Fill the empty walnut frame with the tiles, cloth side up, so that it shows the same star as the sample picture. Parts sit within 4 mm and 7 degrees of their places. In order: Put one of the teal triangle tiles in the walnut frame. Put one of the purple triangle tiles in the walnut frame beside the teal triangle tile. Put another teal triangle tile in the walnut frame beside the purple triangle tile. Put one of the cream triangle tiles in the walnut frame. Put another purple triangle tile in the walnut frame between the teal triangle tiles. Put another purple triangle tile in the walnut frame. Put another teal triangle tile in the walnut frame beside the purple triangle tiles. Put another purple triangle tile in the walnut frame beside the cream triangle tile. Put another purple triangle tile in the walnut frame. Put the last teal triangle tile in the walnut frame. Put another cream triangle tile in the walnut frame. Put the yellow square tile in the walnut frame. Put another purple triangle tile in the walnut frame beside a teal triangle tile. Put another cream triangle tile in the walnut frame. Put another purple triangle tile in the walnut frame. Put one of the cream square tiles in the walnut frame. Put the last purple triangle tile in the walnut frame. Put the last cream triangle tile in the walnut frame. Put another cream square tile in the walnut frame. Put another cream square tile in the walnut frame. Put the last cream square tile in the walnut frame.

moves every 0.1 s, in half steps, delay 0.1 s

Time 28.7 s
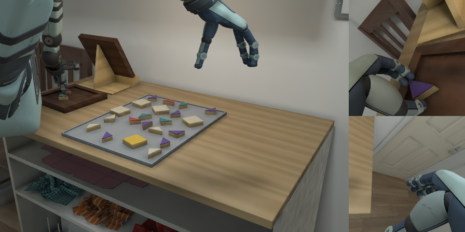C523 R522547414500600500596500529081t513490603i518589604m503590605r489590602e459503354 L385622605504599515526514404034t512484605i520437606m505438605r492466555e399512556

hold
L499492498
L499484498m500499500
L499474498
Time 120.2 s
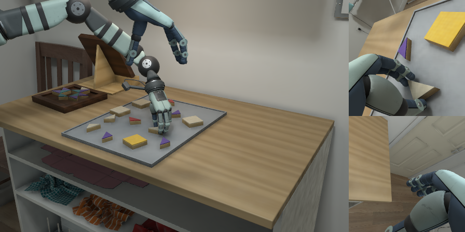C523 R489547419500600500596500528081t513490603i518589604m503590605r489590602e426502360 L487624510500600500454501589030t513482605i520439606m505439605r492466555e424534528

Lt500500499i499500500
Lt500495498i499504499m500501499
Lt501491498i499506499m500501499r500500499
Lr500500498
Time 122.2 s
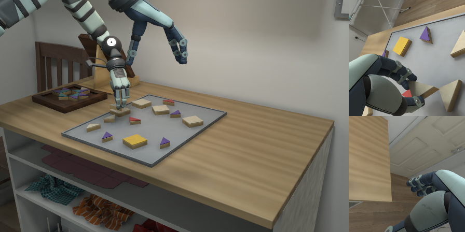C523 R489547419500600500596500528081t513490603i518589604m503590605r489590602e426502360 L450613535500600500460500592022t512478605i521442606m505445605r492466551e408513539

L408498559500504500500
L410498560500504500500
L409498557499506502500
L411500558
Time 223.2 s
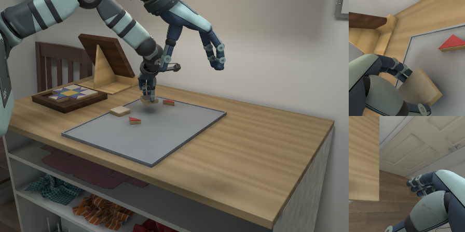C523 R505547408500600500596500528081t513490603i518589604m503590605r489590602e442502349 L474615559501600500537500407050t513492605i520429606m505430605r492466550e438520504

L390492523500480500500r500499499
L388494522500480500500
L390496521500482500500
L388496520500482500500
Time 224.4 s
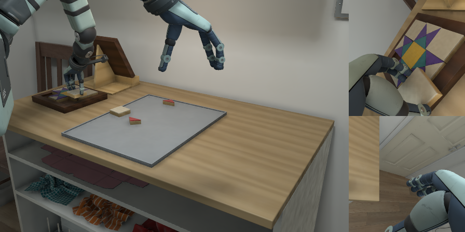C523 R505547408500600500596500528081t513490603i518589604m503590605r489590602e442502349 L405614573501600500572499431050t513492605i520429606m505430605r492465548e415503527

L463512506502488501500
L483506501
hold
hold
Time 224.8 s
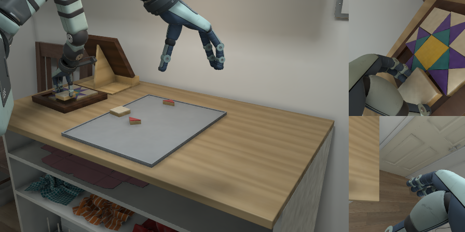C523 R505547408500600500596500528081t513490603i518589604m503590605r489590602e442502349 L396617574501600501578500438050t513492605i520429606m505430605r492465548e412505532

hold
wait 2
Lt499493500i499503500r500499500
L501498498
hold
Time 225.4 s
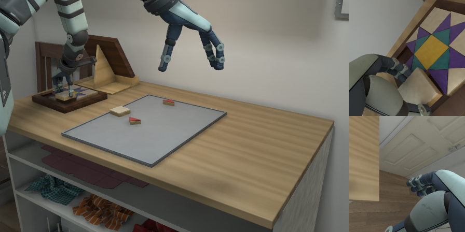C523 R505547408500600500596500528081t513490603i518589604m503590605r489590602e442502349 L396617574501600501578500438050t513492605i520429606m505430605r492465548e413505532

hold
hold
L498504499
L498510499500502500500
L498512499
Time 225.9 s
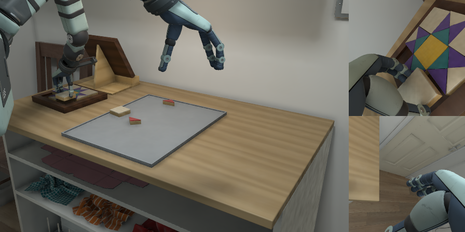C523 R505547408500600500596500528081t513490603i518589604m503590605r489590602e442502349 L396617574501600501578500438050t512492605i519429606m505430605r492464548e413505532

L498510499
L499508502
L499506504
L499502504
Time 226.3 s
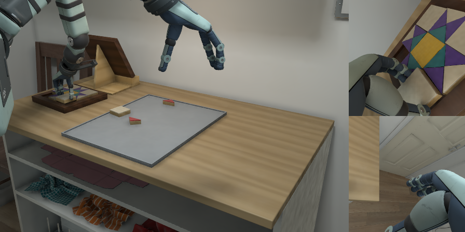C523 R505547408500600500596500528081t513490603i518589604m503590605r489590602e442502349 L396619574501600501578500437050t512492605i519429606m505430605r492464548e414507533

L499500504
L499500502503500505500
L500502500506500508500
L503504497509500511500
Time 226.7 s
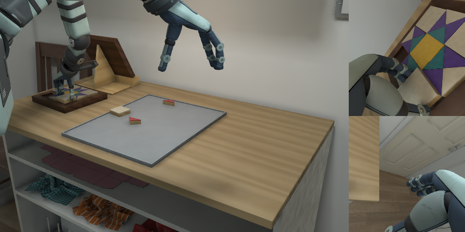C523 R505547408500600500596500528081t513490603i518589604m503590605r489590602e442502349 L396620575499600502578502437050t512492605i519429606m505430605r492464548e415508533

L503502497509500511500t501494500i500502500m500503500
L501502496508500509500t500498500i500501500m500501500
L501500498505500505500t500501500i500499500m500499500
hold
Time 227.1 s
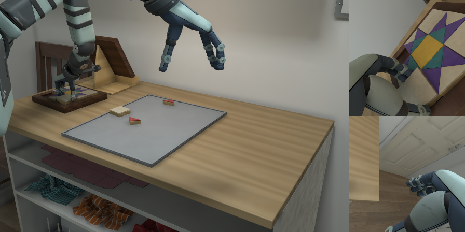C523 R505547408500600500596500528081t513490603i518589604m503590605r489590602e442502349 L397621575492599508577512438051t512492605i519429606m505429605r492464548e421512531

Lt500501500i500499500m500499500
Lt500501500i500499500m500499500
Lt500502500i500497500m500498500
Lt500502500m500497500r500501503
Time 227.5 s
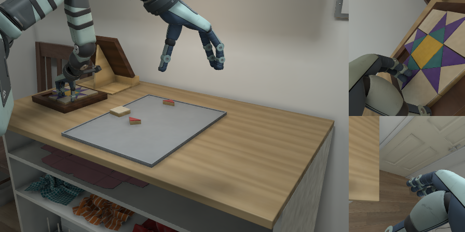C523 R505547408500600500596500528081t513490603i518589604m503590605r489590602e442502349 L397621575491599508577512438054t512494605i520427606m505428605r492464548e422513530

Lt500502500m500497500r500501504
Li500499500r500501505
L498492499r500501504
L498486499
L496478499
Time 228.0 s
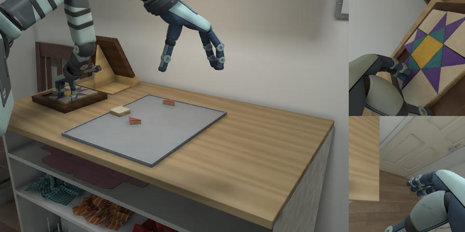C523 R505547408500600500596500528081t513490603i518589604m503590605r489590602e442502349 L397620575491599508577512438058t512496605i520425606m505425605r492466554e422512530

L501474498t500502500i500498500m500498500r500500501
L519472491499500498500
L538472484497502495500m500499500
L560478473495502495500
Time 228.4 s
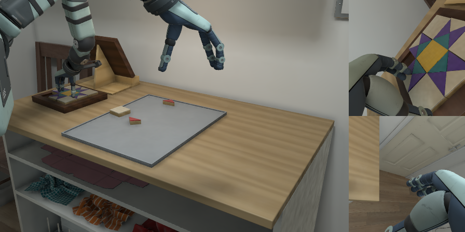C523 R505547408500600500596500528081t513490603i518589604m503590605r489590602e442502349 L398615574492599508577511438061t512497605i520424606m505423605r492466555e420508527

L576486468495502495500
L587494465495502495500
L587498465495502495500
L587502465495502495500
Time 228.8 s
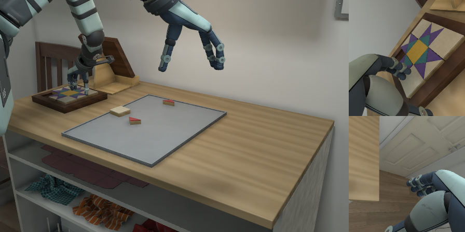C523 R505547408500600500596500528081t513490603i518589604m503590605r489590602e442502349 L414612568496600505577506436062t512498605i520423606m505423605r492466555e422505520

L587506465495504495500
L587508465
L585510464497502497500
L578514466497502497500
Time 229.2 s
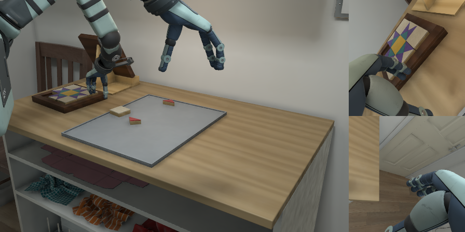C523 R505547408500600500596500528081t513490603i518589604m503590605r489590602e442502349 L433613560499600502575502434062t512498605i520423606m505423605r492466555e427507514

L568518472
L552520479499504498500
L535520487
L516512494
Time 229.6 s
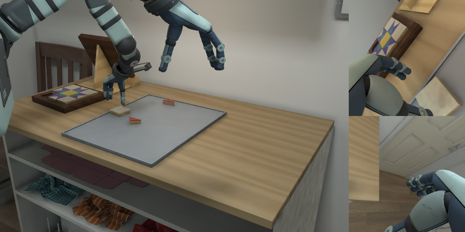C523 R505547408500600500596500528081t513490603i518589604m503590605r489590602e442502349 L448617553500600500574500433062t512498605i520423606m505423605r492466555e433513509

L502504499
hold
hold
hold
hold
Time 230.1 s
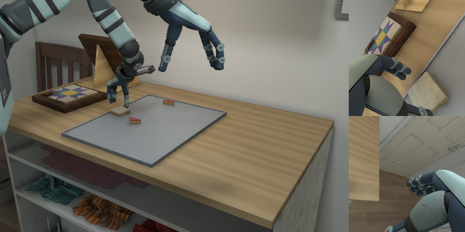C523 R505547408500600500596500528081t513490603i518589604m503590605r489590602e442502349 L450619552500600500574500433062t512498605i520423606m505423605r492466555e435515509

hold
L498498501
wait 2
L498500501
L498502501
L496510501
L496520499
L498522499
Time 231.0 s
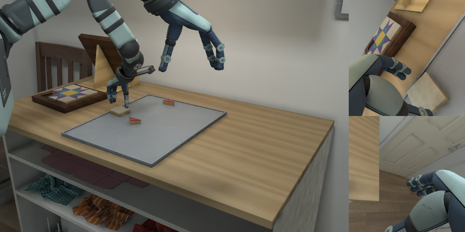C523 R505547408500600500596500528081t513490603i518589604m503590605r489590602e442502349 L450619553501600500574500433062t512498605i520423606m505423605r492466555e435516509

L498520499t500501500m500502500
L498516499i500499500m500501500
L498512499t500496500i500502500m500503500r500500499
Lt500501500i501500500m500501500r500500501
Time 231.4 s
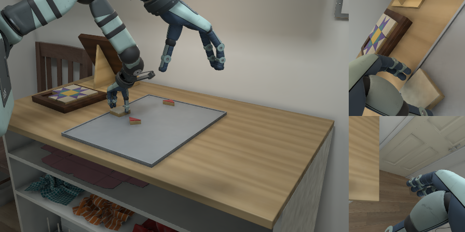C523 R505547408500600500596500528081t513490603i518589604m503590605r489590602e442502349 L450624553500600500574500433062t512498605i520423606m505424605r492466555e436519510

Lt500499500i500502500r500500501
Lt500498500m500502500r500500499
Lt500502500i500500499m500501500r500500499
Lt500499500i500503500m500505500r499500500
Lt500496500i500506500m500505500r500500501
Lt500491499m500505500
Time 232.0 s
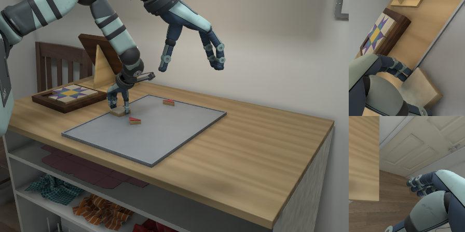C523 R505547408500600500596500528081t513490603i518589604m503590605r489590602e442502349 L450625553501600500574500433059t512497605i520425605m505427605r492466555e437519510

Lt500491499i500505500m500505500
Lt500504500i500505500m500501500
Lt500499500i500502500m500503499r500500499
Lt501494500i500503500m500504499r500500497
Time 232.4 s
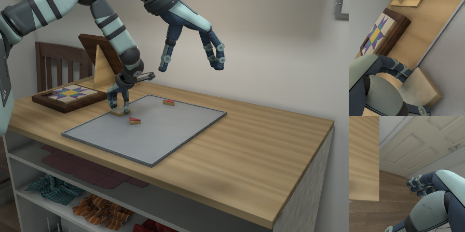C523 R505547408500600500596500528081t513490603i518589604m503590605r489590602e442502349 L450625553501600500574500433051t512494605i520431605m505430606r492466556e437519510

Lt501490500i500501500
L498498501i500502500m500503500
L498492501m500504500r500500498
L498482501i500503500r500500498
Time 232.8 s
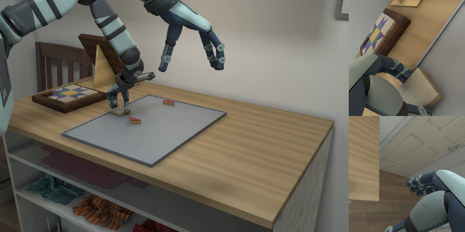C523 R505547408500600500596500528081t513490603i518589604m503590605r489590602e442502349 L450625553501600500574500433050t513494605i520431606m505431605r492466553e437519510

L498470499m500505499r500500498
L494464500
L474464511500498500500r500500498
L452470524
